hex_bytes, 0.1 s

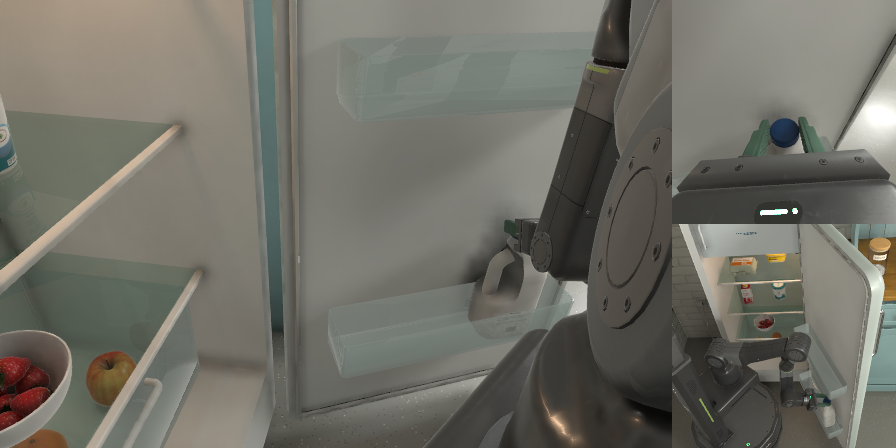R 319 399 632, -8 42 90, 100 0 9, 41. Camera 469, 2 54 84, 100 -3 0

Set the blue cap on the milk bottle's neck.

8017FD8046C57FB88DA9D
